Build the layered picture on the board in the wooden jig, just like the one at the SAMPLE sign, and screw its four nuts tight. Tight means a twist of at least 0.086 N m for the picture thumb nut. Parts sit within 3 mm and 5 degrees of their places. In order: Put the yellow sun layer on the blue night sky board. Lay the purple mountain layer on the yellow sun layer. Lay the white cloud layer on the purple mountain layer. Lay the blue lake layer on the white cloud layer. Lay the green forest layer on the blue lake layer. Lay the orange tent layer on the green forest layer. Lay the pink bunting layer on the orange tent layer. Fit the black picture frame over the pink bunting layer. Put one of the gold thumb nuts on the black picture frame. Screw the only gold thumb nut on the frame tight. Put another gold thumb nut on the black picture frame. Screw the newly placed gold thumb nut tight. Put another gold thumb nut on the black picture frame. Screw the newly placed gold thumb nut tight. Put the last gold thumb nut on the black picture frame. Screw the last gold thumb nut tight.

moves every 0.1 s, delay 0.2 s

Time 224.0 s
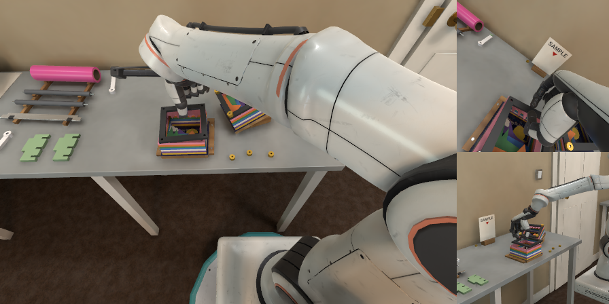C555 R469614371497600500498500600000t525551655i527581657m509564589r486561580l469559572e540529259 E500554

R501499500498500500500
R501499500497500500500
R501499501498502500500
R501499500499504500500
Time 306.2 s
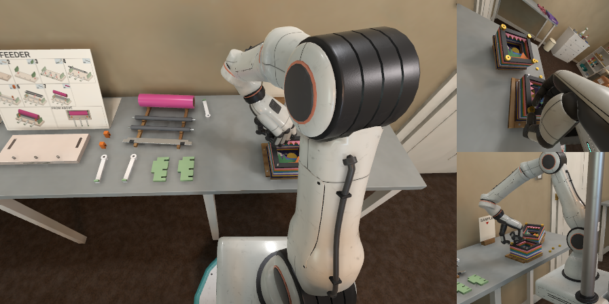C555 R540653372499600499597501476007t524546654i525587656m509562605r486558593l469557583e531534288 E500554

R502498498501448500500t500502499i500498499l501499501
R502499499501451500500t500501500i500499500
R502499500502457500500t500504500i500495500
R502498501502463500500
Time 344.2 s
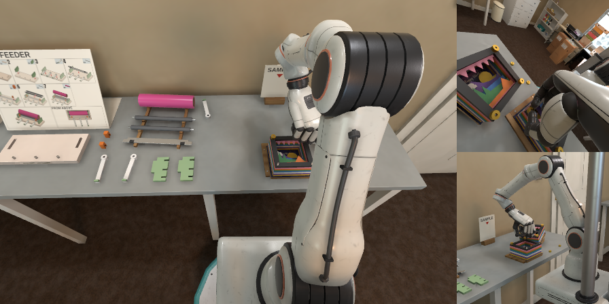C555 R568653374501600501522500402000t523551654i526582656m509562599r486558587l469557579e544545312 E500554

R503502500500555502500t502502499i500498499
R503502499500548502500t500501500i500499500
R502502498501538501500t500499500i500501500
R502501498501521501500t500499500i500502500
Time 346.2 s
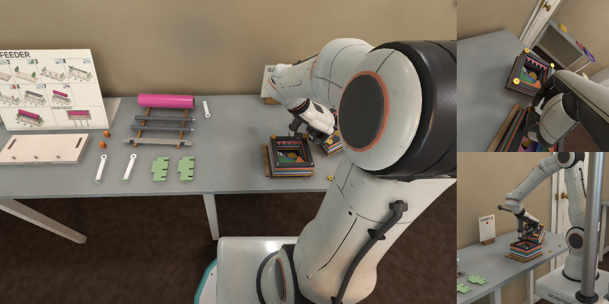C555 R569653373500600498594501534004t524549654i525586656m509562605r486557594l470556584e539530276 E500554

R502498500502464500500
R501498500502479500500t500499500i500499500
Rt501504498i501495497m500500498r500500498l500500498
R499499499501510500500t501509495i501491494m500499495r500500496l501500496
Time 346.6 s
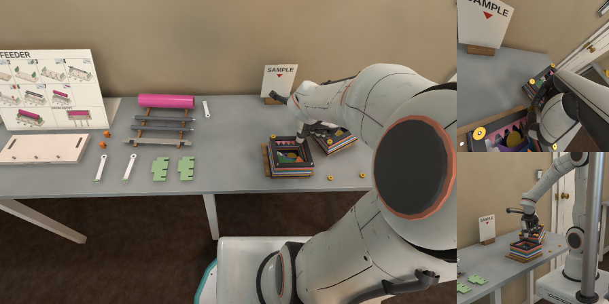C555 R570653373500600499571501570002t524550655i526584657m509562605r486557594l470556584e539529264 E500554

R499499498500525500500t501511495i502489494r500500496l501501496
R498500499500536500500i502491496m500500495r500500496l501501496
R498500500500544500500t502511495i502490495m500500495r500500496l501501497
R498500501500549500500i502489496m500500496r500501496l501501497
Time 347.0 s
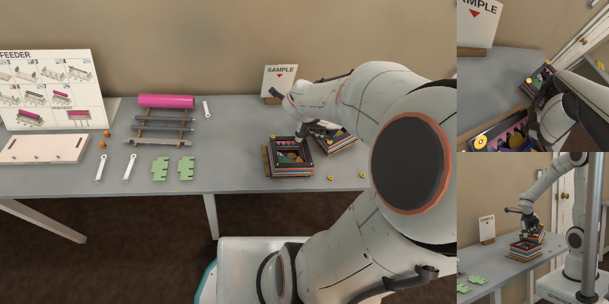C555 R569653373499600501593500536000t524551654i526582655m509561599r486557588l470557579e539529269 E500554

R498500501499552500500t502512495m500500496r500501496l500501497
R498500501498555500500m500500496r500501496l500501497
R498501501498557501500m500500496r500501496l500501497
R499501502499557501500t503511495i501491495m500501497r500501497l500501497
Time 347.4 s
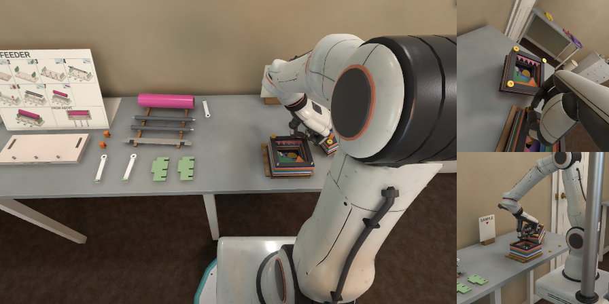C555 R569653373500600501594500467000t524551655i526581656m509561594r486558584l470558575e538534290 E500554

R500502502499557501500t503509495i501493496m500502498r499501497l500501498
R501502502499558501500t503508496m500502498r499502498
R502502501500558502500i501494497m500502498
R503502501500557502500t503509496r500502499
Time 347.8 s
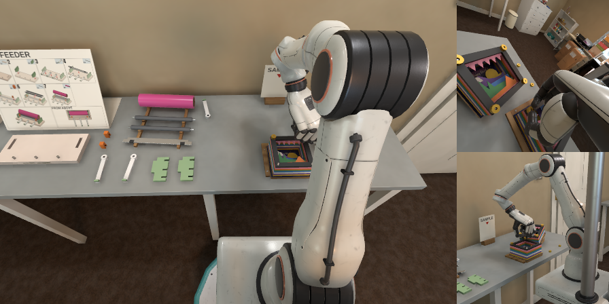C555 R568653373501600500535500406000t523551654i526581656m509563590r486559580l469559572e543544310 E500554

R503502500500557502500t503511495i501492496
R504501500500553502500t502506498i501496498
R504501499501546502500t500500501i500499500r500499500
R503501498501532501500t501499500i500501500
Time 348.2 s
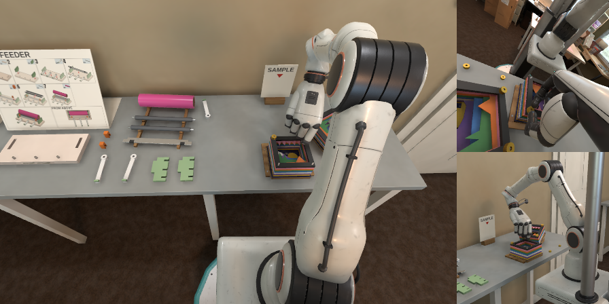C555 R568653375501600499445500416001t523551654i526581656m509564589r486561579l469559572e553549315 E500554

R502501497501514501500t501498500i500502500
Rt502497500i500502500
Rt501497500i500502500
Ri500502500
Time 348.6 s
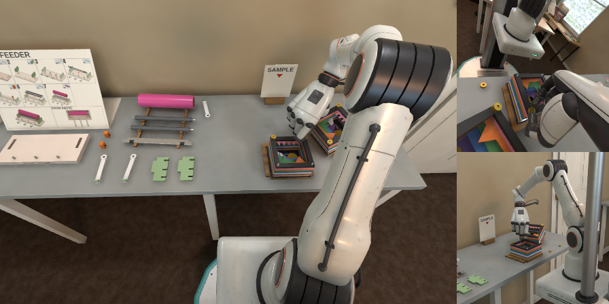C555 R568653374501600499429500429005t523548654i526584656m509564589r486560580l469559572e557548312 E500554

R500499499501491501500t500499500
R499499499500476500500m500499501r500500501l500500501
R498499500500461500500i499501500m500499507r500499502l500499502
R498499499500449499500m500497511r500498509l501497507
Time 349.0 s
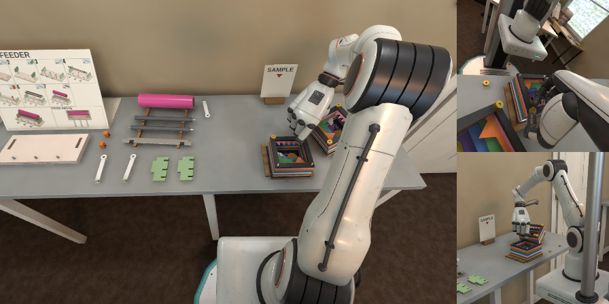C555 R568653374500600500443500418007t523546654i526585656m509564589r486560580l469559572e555549314 E500554

R499499498500443499500t501500500m500498511r500498506l501498505
R499498498499443499500m499500508r500499504l502497505
R499499498499443498500m499500503r500500503l501498504
R499499498500442498500m500500503r500500503
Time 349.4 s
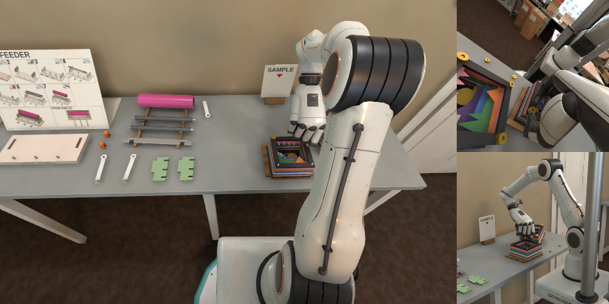C555 R568653373498600501520501402007t524546654i525587656m509561602r486558587l470556579e545545311 E500554

R500498498500443498500m500500503r500500503l500500503
R501498498500442499500r500500503
R501498498500444499500r500500503l500501502
R502498498501445499500
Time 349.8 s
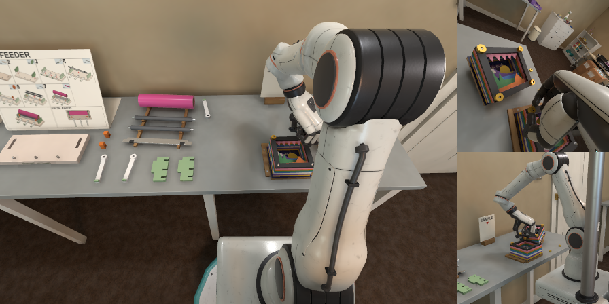C555 R568653373499600500588501453007t524546654i525587656m509561605r486557591l470555583e538536295 E500554

R501498498501447499500t500501500
R501498499501451499500t501505498i501496498m500501498r500500499l501501499
R502499500502454500500t500504500i500496500m500501500r500500501l501500500
R502499500502460500500t500504501l500500501
